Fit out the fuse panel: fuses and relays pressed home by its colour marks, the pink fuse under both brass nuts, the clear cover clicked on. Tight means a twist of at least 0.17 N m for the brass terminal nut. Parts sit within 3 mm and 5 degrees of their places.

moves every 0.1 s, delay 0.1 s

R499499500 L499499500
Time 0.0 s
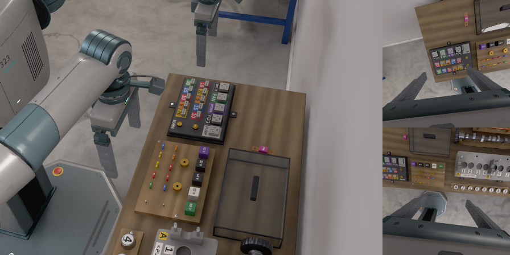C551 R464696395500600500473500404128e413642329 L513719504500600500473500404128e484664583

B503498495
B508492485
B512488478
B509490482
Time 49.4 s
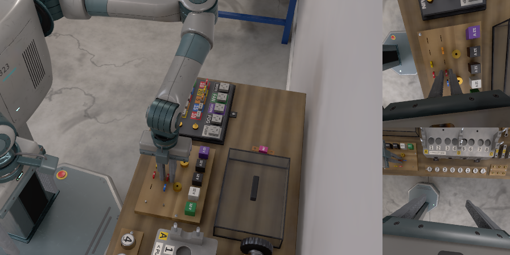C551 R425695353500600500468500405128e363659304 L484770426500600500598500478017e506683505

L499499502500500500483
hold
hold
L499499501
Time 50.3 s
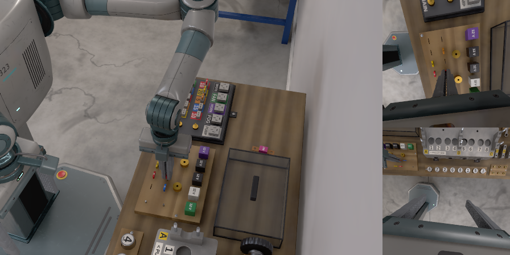C551 R425695353500600500468500405128e363659304 L484767426500600500598500478004e506681506

L509475547
L511485561e502488562
L512492569
L513496572500500500500
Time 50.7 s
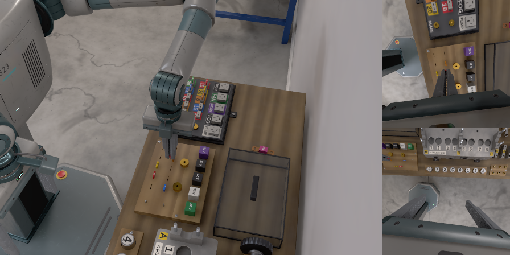C551 R425695353500600500468500405128e363659304 L487759440500600500598500478004e506676519

L513499572
L513499572
L512500573e483501574
L512499573e478499573
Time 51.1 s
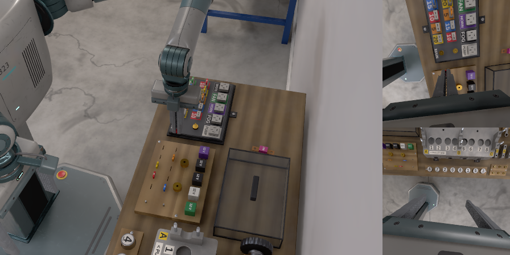C551 R425695353500600500468500405128e363658304 L491759463500600499598500478004e504675543

L513500573e474501571
L512500572e470504569
L512501569e468504565
L511504563
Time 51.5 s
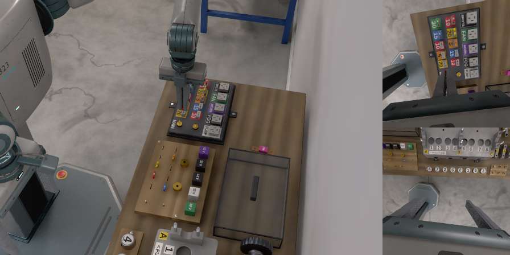C551 R425695353500600500468500405128e363658304 L496759485500600499598500478004e496675567

L509508554
L506513542
L504515527
L502513515
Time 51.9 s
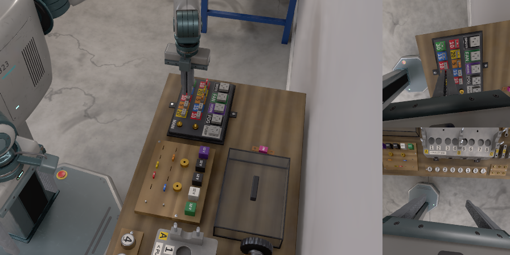C551 R425695353500600500468500405128e363658304 L498762502500600499598500478004e487678584

hold
hold
hold
hold
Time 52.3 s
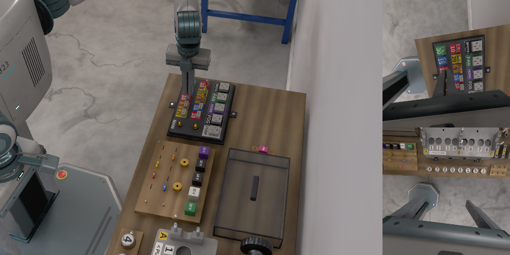C551 R425695353500600500468500405128e363658304 L499765504500600500598500478004e485680586

L499502500
L500505500
L500508500
L500509500
L499510500
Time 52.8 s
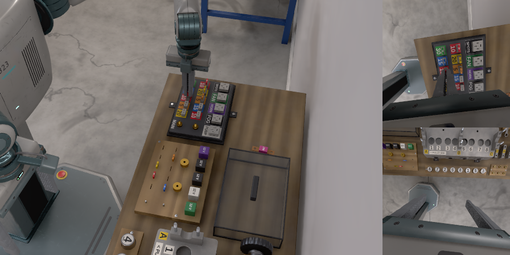C551 R425695353500600500468500405128e363658304 L499766504500600500598500478004e485680586

L499512501
L499516501
L500517501
L499511501
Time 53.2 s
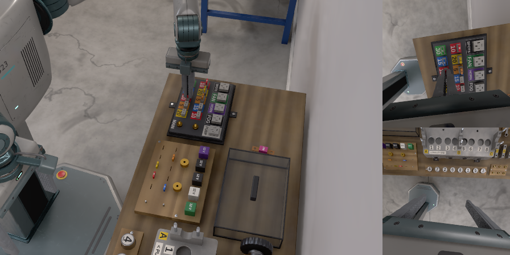C551 R424695353500600500468500405128e363658304 L499768504500600500598500478004e485681586

L499506501
L499502501
L499498501
L499497501
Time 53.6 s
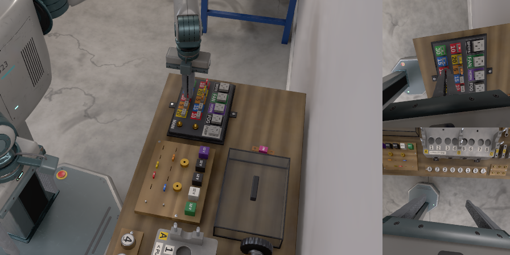C551 R425695353500600500468500405128e363658304 L499768504500600500598500478004e485681586

hold
hold
hold
hold
L499499501e501496498
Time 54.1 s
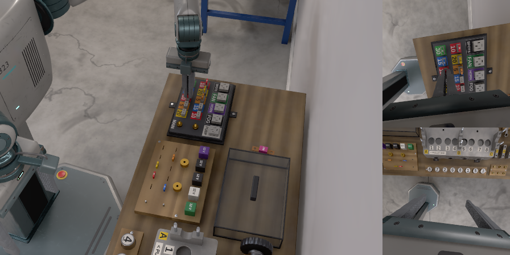C551 R425695353500600500468500405128e363658304 L499768504500600500598500478004e485682586

L499500501500500500513
hold
hold
hold
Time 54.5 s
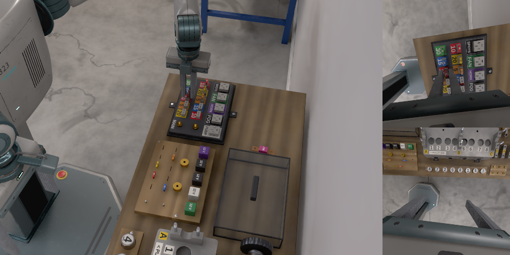C551 R425695353500600500468500405128e363659304 L499768504500600500598500478017e485681586

L500499500
L500492500
L499485498
L496479486
L493477470
